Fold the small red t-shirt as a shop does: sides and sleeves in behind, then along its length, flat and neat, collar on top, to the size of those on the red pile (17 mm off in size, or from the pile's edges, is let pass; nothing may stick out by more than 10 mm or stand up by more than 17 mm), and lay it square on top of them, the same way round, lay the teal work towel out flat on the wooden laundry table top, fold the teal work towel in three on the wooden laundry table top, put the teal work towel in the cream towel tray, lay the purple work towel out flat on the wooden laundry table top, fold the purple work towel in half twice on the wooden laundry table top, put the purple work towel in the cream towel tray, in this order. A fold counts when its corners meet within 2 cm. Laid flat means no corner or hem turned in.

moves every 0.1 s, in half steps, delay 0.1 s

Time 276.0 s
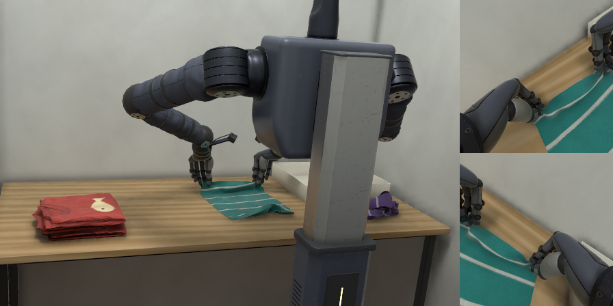C514 R534643722480598496459495591000t514534625i521548625m504550625r487547622l472549610e627577671 L491643708517598508520504402000t514461626i523450626m504449625r487453622l472451610e443563621

hold
R499502504 L499502504
R498504508 L498504508
R498502508 L497502510
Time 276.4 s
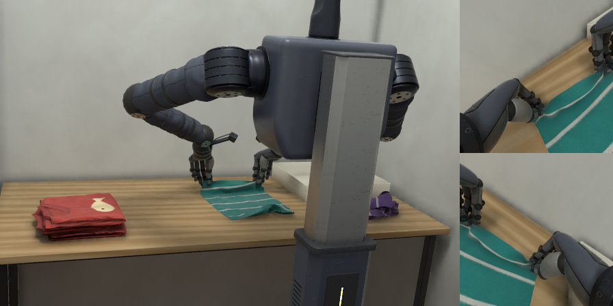C514 R534642721480598497459495591000t514534625i521548625m504550625r487547622l472549610e627577671 L492642708517598509520505402000t514461626i523450626m504449625r487453622l472451610e443563621

R495500511 L494500513
R493500517501500498500 L495500519499500502500
R492502521 L493502525
R492502523502502499500 L492504529499498502500
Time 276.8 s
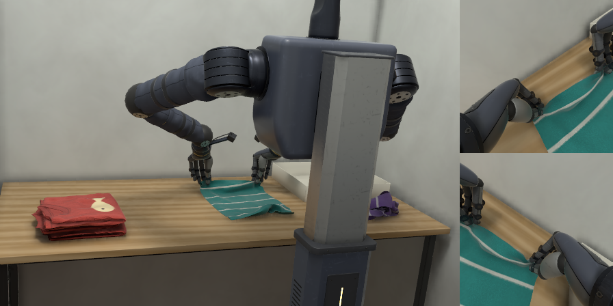C514 R533643724481598497459495591000t514534625i521548625m504550625r487547622l472549610e625577672 L491643711517598508521505402000t514461626i523450626m504449625r487453622l472451610e445562623

R492502523502502499500 L490504528
R494502523 L493502527501500502500
R494502523501500498500 L491502526501500502500
R492504523501502498500 L491502526
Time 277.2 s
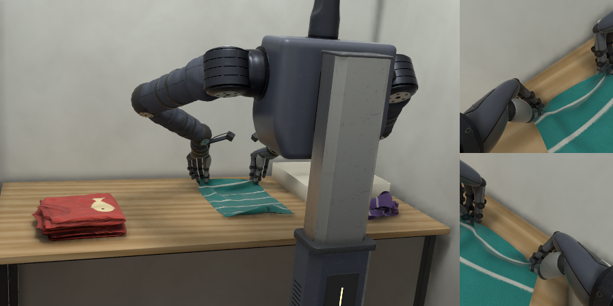C514 R532643730482598498460495591000t514534625i521548625m504550625r487547622l472549610e619576673 L489643718515598508521505402000t514461626i523450626m504449625r487453622l472451610e450563627

R492502523503502497500 L491502526499498502500
R490502522 L493502527
R492502523 L491502526501498502500e521492520
R494504521501500498500 L491502526501498502500e522494518
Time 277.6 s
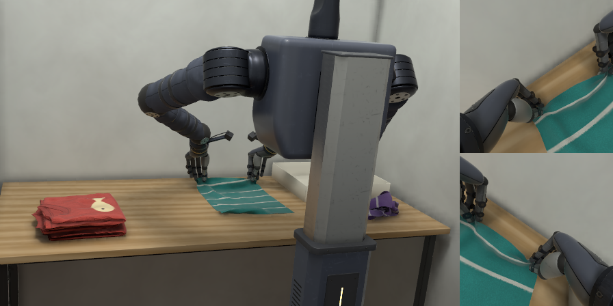C514 R530644735484599499460494592000t514534625i521548625m504550625r487547622l472549610e614576674 L487644723514599508522505403000t514461626i523450626m504449625r487453622l472451610e454562631

R494502521 L491502525
R493502517501502498500 L495502519499500502500
R495500511 L496502514
R498500508 L497500510
